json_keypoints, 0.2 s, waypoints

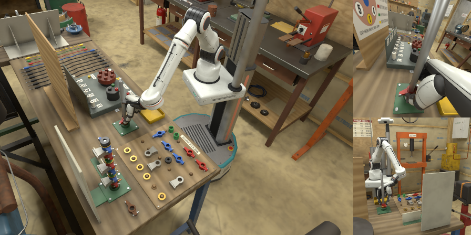R 633 189 59, 39 -3 -92, -6 -100 1, 12, tips 21 44 176, 21 91 178, 9 64 89, -15 61 80, -31 59 72. Base. Camera 755 1105 983, -30 -64 -71, -93 35 8
{"arm": {"points": [586.5, 192.0, 169.1, 634.1, 204.8, 58.5, 632.3, 172.6, 58.7], "thumb": [21.3, 43.8, 176.4], "index": [21.3, 91.1, 178.3], "middle": [8.8, 63.7, 89.2], "ring": [-14.6, 61.0, 79.7], "little": [-31.1, 59.0, 72.5]}, "base": [0.0, 0.0, 0.000]}

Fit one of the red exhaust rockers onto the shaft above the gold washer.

{"arm": {"points": [586.3, 192.1, 168.4, 633.6, 206.0, 57.7, 631.8, 172.6, 57.8], "thumb": [21.2, 43.1, 176.4], "index": [21.4, 91.5, 178.2], "middle": [8.7, 63.7, 89.1], "ring": [-14.9, 61.5, 79.4], "little": [-30.1, 58.7, 73.3]}, "base": [-0.1, 0.1, 0.000]}
